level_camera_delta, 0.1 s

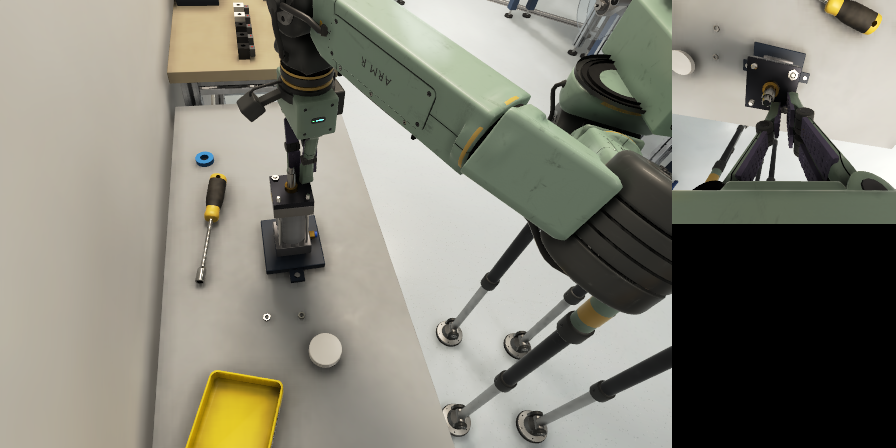R -13 420 438, 0 100 1, -39 -1 92, 7. Base. Camera 584, 6 78 62, 100 -8 0

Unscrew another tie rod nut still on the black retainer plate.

R500500501500534500514 B500500500
